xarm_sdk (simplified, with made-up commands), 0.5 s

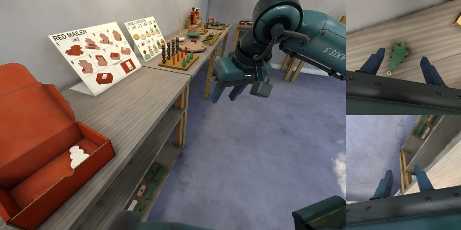R 406 -257 181, 35 -1 -94, 4 100 0, 45. L 550 584 69, 30 10 -95, 34 -94 0, 76. Base. Camera 111 -24 407, 74 -21 -64, -28 -96 0
right.set_servo_cartesian([406.3, -257.3, 181.3, 179.8, 20.6, 177.6])
right.set_gripper_position(349)
left.set_servo_cartesian([549.5, 583.6, 69.1, 179.8, -18.5, 19.7])
left.set_gripper_position(589)
base.move(0.0, 0.0, 0.0)

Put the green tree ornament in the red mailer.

right.set_servo_cartesian([406.7, -257.1, 181.2, 179.9, 20.4, 177.7])
left.set_servo_cartesian([555.8, 587.1, 16.9, 179.9, -17.3, 20.9])
base.move(0.1, 0.0, 0.0)
